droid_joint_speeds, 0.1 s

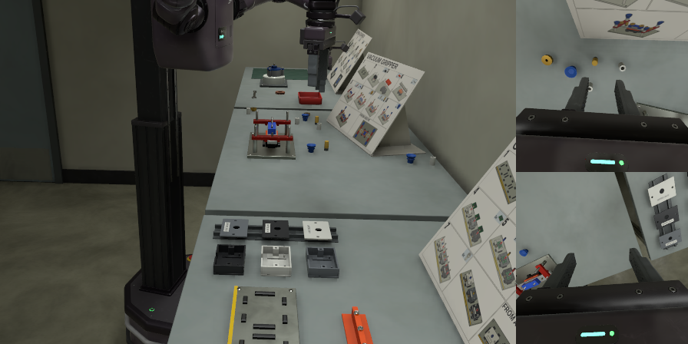R joints 147 45 -145 94 -79 36 129, 494 -349 1156, 0 0 -100, -10 -100 0, 79. L joints 120 71 -125 120 -78 5 -18, 394 317 994, 0 -1 -100, 43 -90 1, 38. Torso joints 784. Base. Camera 699 -1585 1390, -25 90 -36, 96 28 2

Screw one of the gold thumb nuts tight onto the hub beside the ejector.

[0.00, 0.00, 0.00, 0.00, 0.00, 0.00, 0.00, 0.28, -0.01, 0.32, 0.01, -0.62, -0.13, -0.03, -0.69, 0.65, 0.000, 0.000, 0.000, 0.00]
